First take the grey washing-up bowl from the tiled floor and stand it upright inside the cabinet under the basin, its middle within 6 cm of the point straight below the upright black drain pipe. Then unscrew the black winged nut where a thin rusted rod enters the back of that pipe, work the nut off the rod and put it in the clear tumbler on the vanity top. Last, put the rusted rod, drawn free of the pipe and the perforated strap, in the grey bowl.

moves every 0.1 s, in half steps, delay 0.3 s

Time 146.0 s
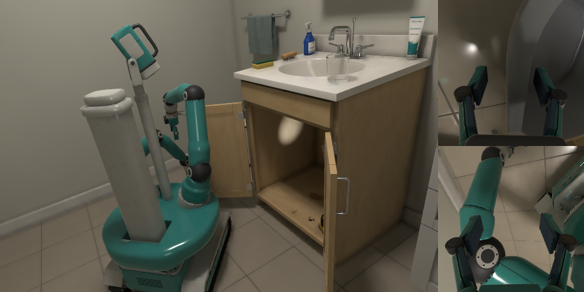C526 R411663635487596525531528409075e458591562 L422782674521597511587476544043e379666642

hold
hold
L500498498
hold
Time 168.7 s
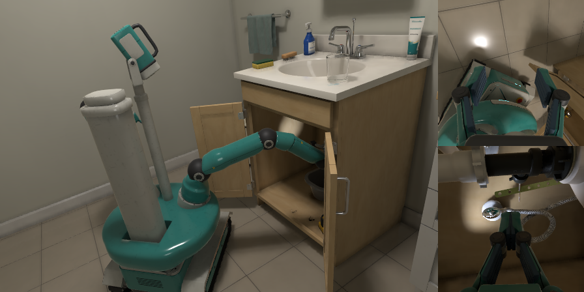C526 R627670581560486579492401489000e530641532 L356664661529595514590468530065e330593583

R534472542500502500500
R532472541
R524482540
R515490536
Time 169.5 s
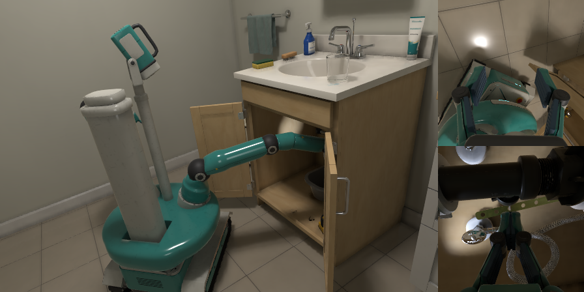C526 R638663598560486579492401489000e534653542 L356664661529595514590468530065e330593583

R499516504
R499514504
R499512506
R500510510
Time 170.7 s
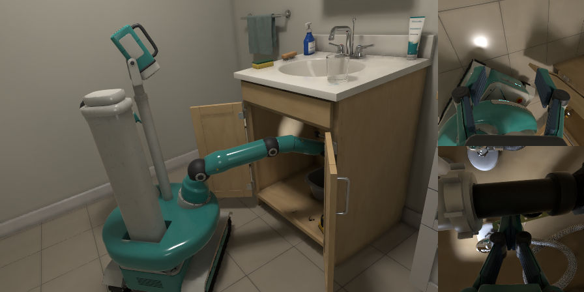C526 R637669603561486578491401489000e534657545 L356664661529595514590468530065e330593583

R505496464
R505480462
R505456471
R503438485
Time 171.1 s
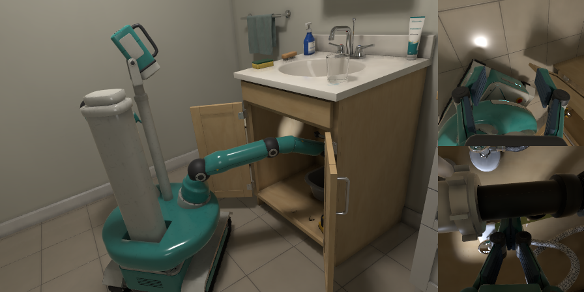C526 R638670601560486579492401489000e534658544 L356664661529595514590468530065e330593583

R500430500
R498436511
R494454523
R494476532
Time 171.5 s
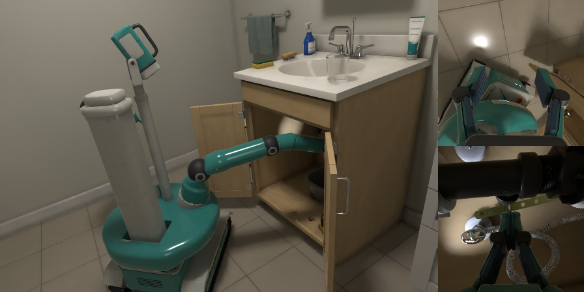C526 R638657597560486579492401489000e533652542 L356664661529595514590468530065e330593583

R496500523
R498512509
R500514492
R503516483
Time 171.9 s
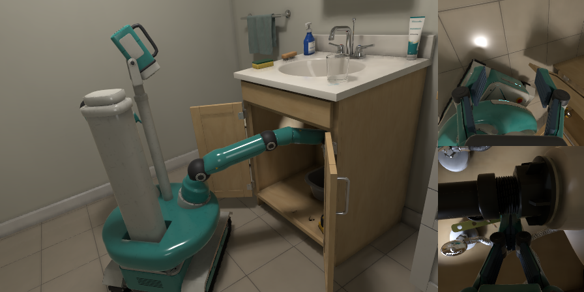C526 R637653602560486579492401489000e532649544 L356664661529595514590468530065e330593583

R503528481
R503542485
R501552494
R500550500
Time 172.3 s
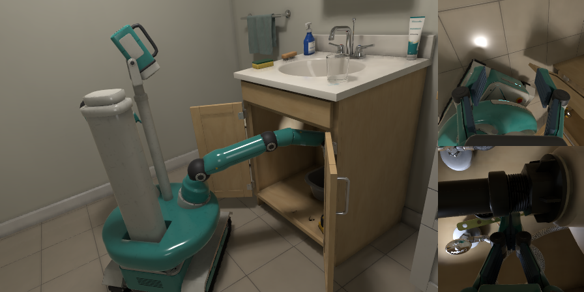C526 R637657599560485578491401489000e533650543 L356664661529595514590468530065e330593583

R499540506
R499530514
R498514521
R497506525
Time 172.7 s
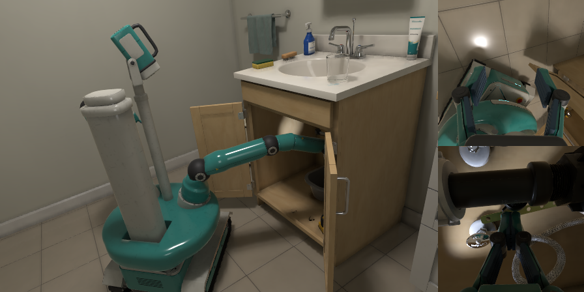C526 R638667600560486579492401489000e534655543 L356664661529595514590468530065e330593583

R497500525
R497500519
R500502498
R503502475
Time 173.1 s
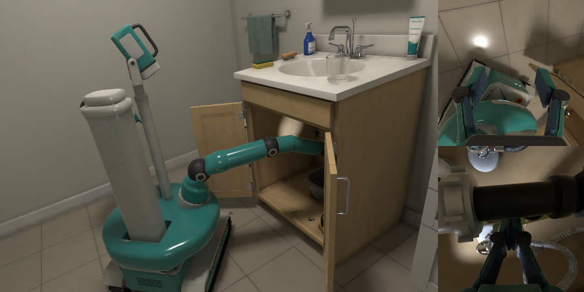C526 R637669604560486578492401489000e534657545 L356664661529595514590468530065e330593583

R507494460
R507480460
R505456471
R502438487
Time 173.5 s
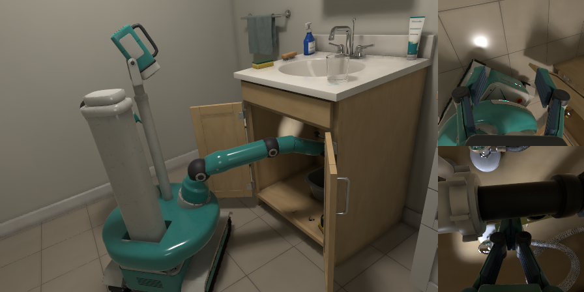C526 R638669600560486579492401489000e534658544 L356664661529595514590468530065e330593583

R500430502
R498436511
R494454523
R493478530
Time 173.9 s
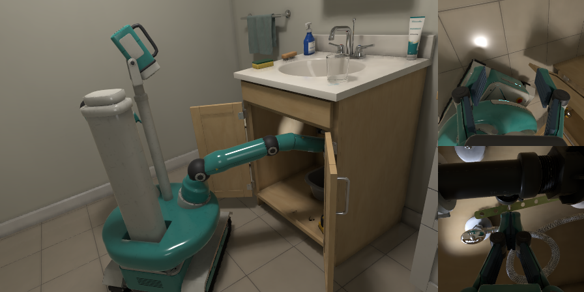C526 R638657598560486579492401489000e534652542 L356664661529595514590468530065e330593583

R496502523
R500510508
R500514492
R503514481
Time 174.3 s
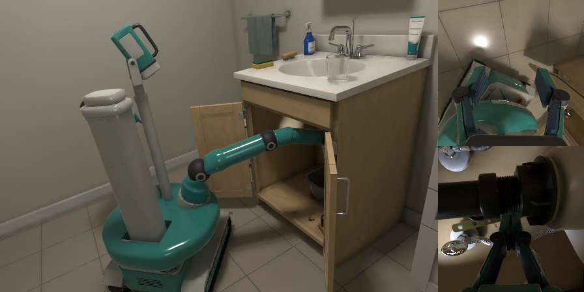C526 R637654603560486579492401489000e532649544 L356664661529595514590468530065e330593583

R503526481
R503538485
R501548494
R500548500
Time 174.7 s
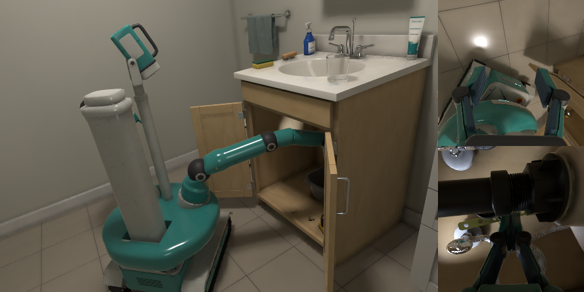C526 R638658599560486578491401489000e533651543 L356664661529595514590468530065e330593583

R499540506
R499528514
R496512521
R497506525
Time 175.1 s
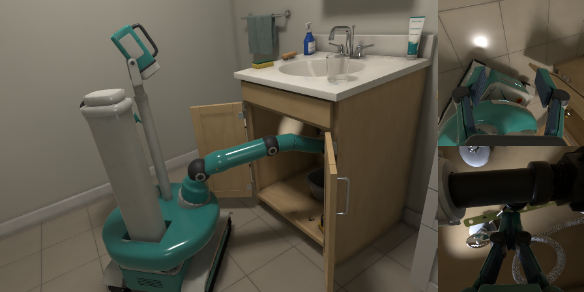C526 R638668600560486578492401489000e534656543 L356664661529595514590468530065e330593583

R497502525
R496500523
hold
hold
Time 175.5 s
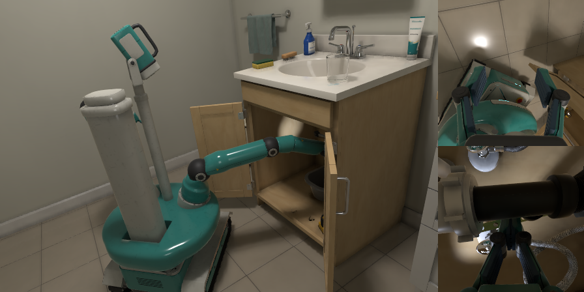C526 R637669604561486578491401489000e534657545 L356664661529595514590468530065e330593583

R500496500
hold
hold
hold
R500494500
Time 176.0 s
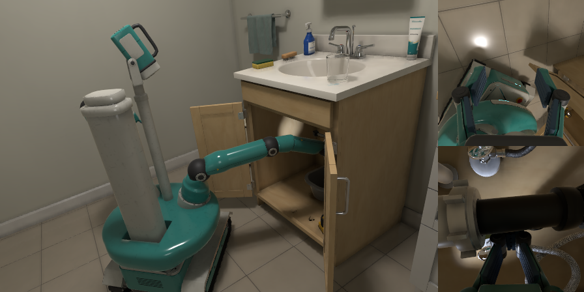C526 R637669606560486579492401489000e534657546 L356664661529595514590468530065e330593583

hold
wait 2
R503498485
R505500471
R506494458
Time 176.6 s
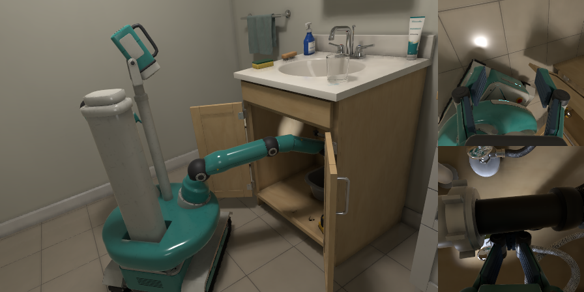C526 R637669606560486579492401489000e534657546 L356664661529595514590468530065e330593583

R507482462
R507458472
R502440487
R500430500
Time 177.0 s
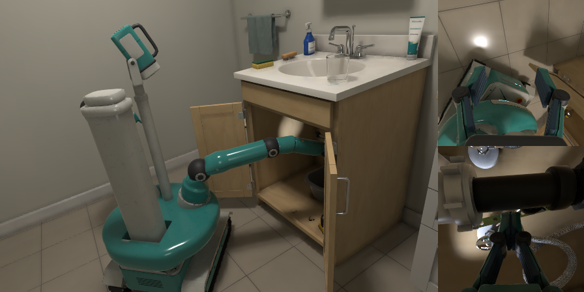C526 R638667598560486579492401489000e534657543 L356664661529595514590468530065e330593583

R498438511
R494456523
R494478532
R496500523
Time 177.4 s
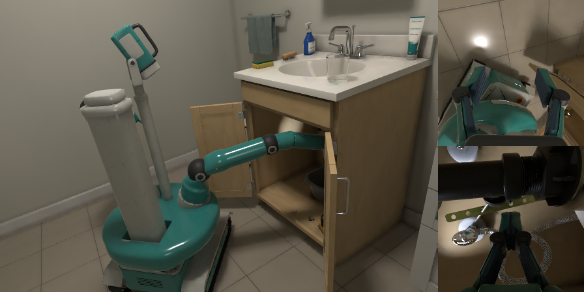C526 R638654599560486579491401489000e533651542 L356664661529595514590468530065e330593583

R500510508
R500514492
R503514483
R503524481
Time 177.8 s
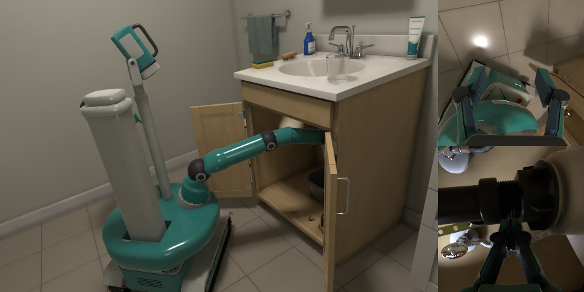C526 R638654602560486579492401489000e533650544 L356664661529595514590468530065e330593583

R503538483
R500550492
R500552500
R499544506
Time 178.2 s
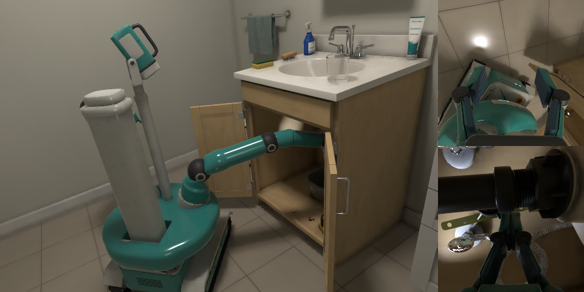C526 R638660599560486578491401489000e533652543 L356664661529595514590468530065e330593583

R497532515
R496514521
R497508525
R497502527
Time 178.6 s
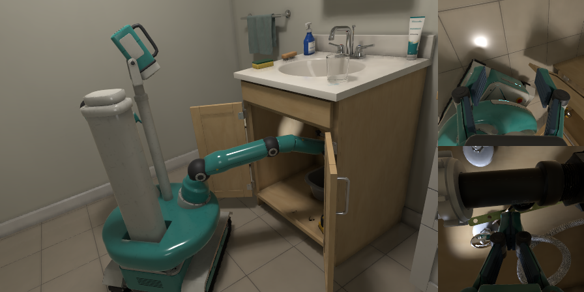C526 R638668600560486578491401489000e534657543 L356664661529595514590468530065e330593583

R496498521
R498500500
R502502477
R507494462
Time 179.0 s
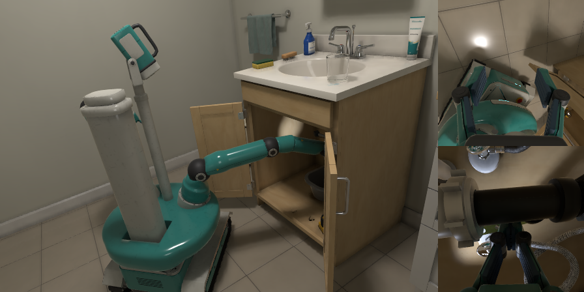C526 R637669605560486578492401489000e534658546 L356664661529595514590468530065e330593583

R509478462
R507456472
R502438487
R500430500
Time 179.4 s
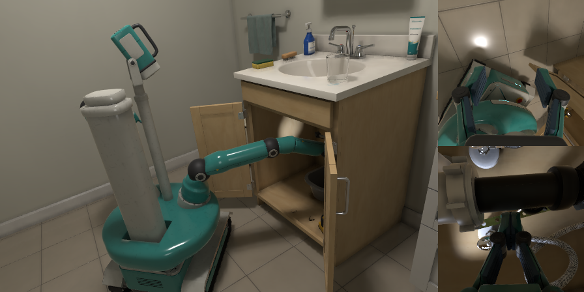C526 R639667598560486578492401489000e534658543 L356664661529595514590468530065e330593583

R498436511
R496456523
R493478530
R496498521
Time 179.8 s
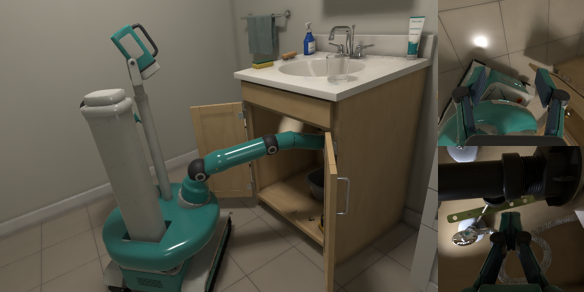C526 R638654599560486579492401489000e533651542 L356664661529595514590468530065e330593583

R498508509
R501516494
R503516483
R503526481
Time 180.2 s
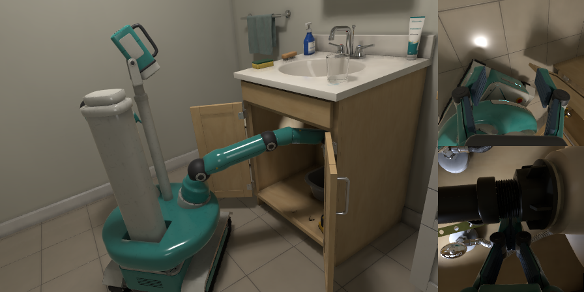C526 R638654603560486579492401489000e533650544 L356664661529595514590468530065e330593583

R503538483
R502550491
R500552500
R497544507
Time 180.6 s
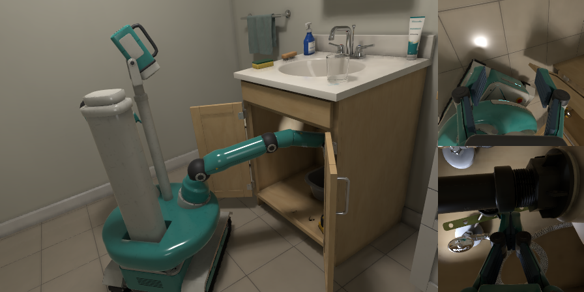C526 R638660599560486579491401489000e533652543 L356664661529595514590468530065e330593583

R496532513
R496514521
R497506525
R495502527
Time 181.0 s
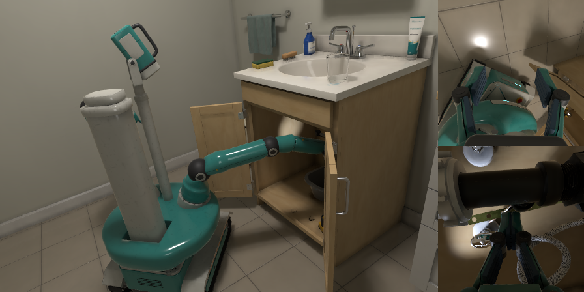C526 R638668600560486578491401489000e534657543 L356664661529595514590468530065e330593583

R496498521
R498500502
R504502479
R509494460
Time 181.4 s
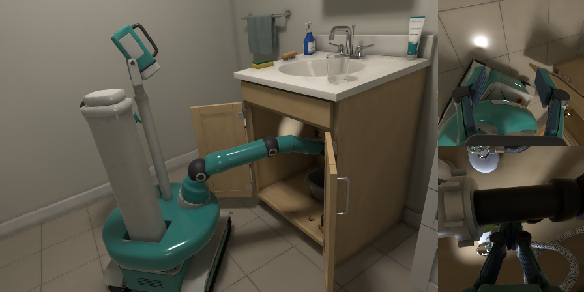C526 R637669605561486578492401489000e534657546 L356664661529595514590468530065e330593583

R509478460
R507454472
R502440487
R500430500
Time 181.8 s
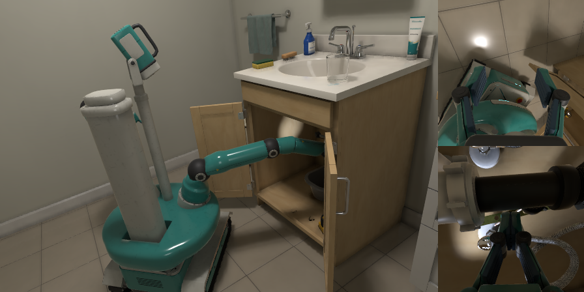C526 R638668599560486578492401489000e534658543 L356664661529595514590468530065e330593583

R498434511
R495456525
R493478530
R496500521
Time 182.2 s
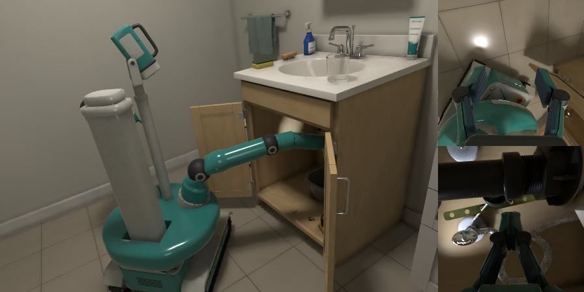C526 R639655598560486579492401489000e533651542 L356664661529595514590468530065e330593583

R500510508
R501516494
R501514484
R503526481
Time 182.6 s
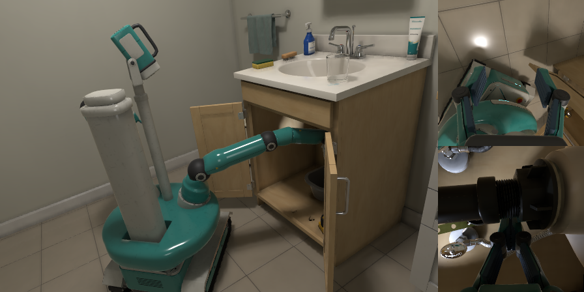C526 R638654603560486579492401489000e533650544 L356664661529595514590468530065e330593583

R503538483
R502552491
R500554500
R497544507
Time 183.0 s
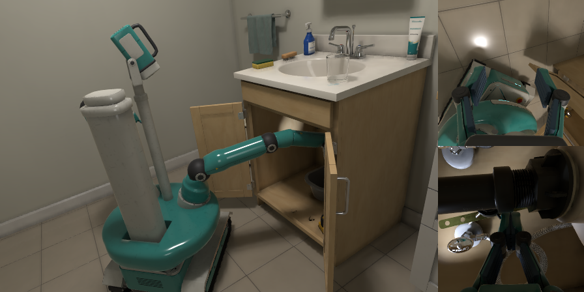C526 R638660599560486578491401489000e533652543 L356664661529595514590468530065e330593583

R494532513
R496514521
R497508527
R495502527
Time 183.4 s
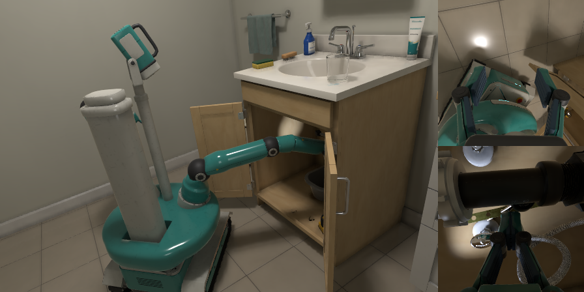C526 R638668601560486578491401489000e534656543 L356664661529595514590468530065e330593583

R495496519
R498496513
hold
R500496500
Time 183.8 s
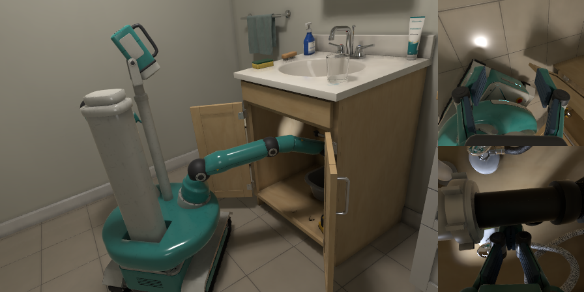C526 R637669606560486578492401489000e534657546 L356664661529595514590468530065e330593583

R500496498
hold
R501496496
R503500481500502500500
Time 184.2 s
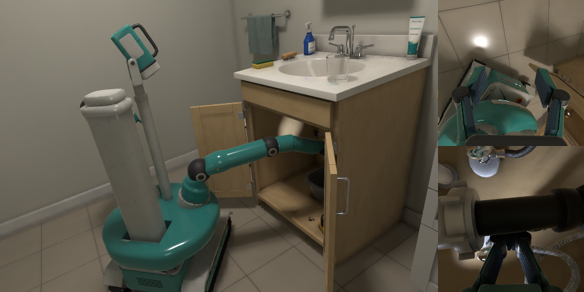C526 R637669606560486579492401489000e534658546 L356664661529595514590468530065e330593583

R504502465500504500540
R502500457500502500540
R500494459500500500540
R496482466500500500540
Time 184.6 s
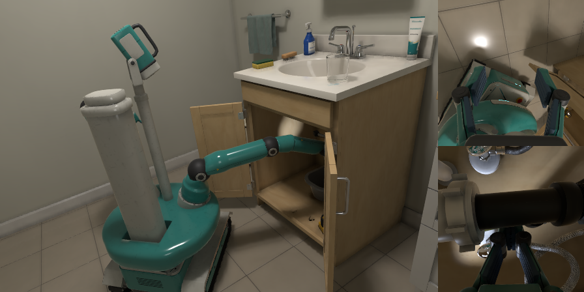C526 R637669601562486578491401489000e534656545 L356664661529595514590468530065e330593583

R492470479500500500540
R492464489500500500540
R494464499500500500540
R496476509500500500540
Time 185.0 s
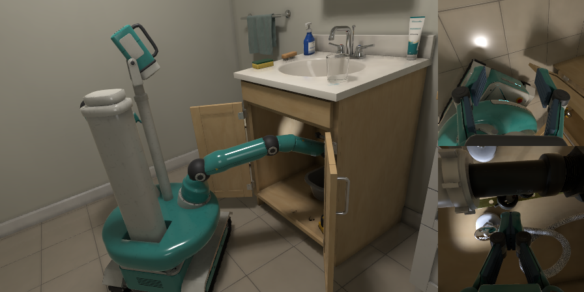C526 R637666595562486578491401489000e533651541 L356664661529595514590468530065e330593583

R499490518500500500530
R503500526
R504498530
R505496528
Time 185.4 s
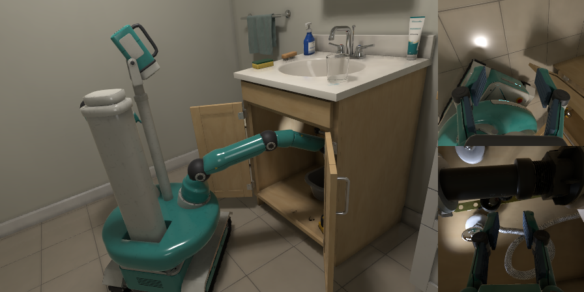C526 R636662597562486577491401489046e532647541 L356664661529595514590468530065e330593583

R507498525
R506498519
R503498514
hold
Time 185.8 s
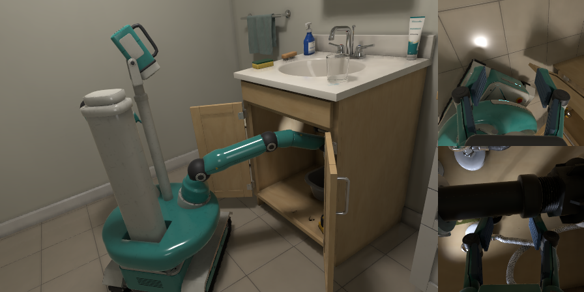C526 R637662604562486578491401489049e533651545 L356664661529595514590468530065e330593583

R500498502
hold
hold
R500498500500500500460
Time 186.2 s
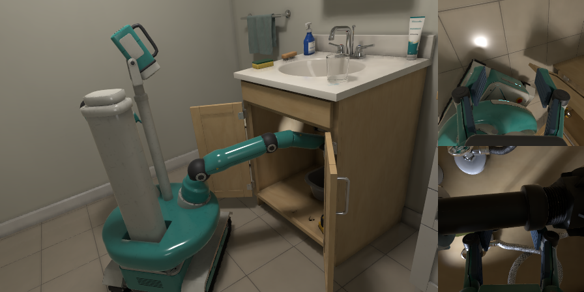C526 R637662605562486578491401489049e533652546 L356664661529595514590468530065e330593583

R500498500500500500460
R500498500500500500460
R500498498500500500460
R500496498500500500469
hold
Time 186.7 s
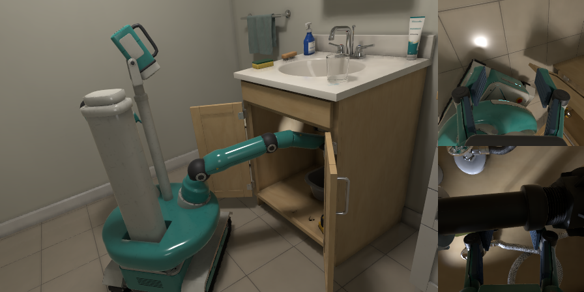C526 R637662605562486578491401489037e533652546 L356664661529595514590468530065e330593583

hold
hold
hold
hold
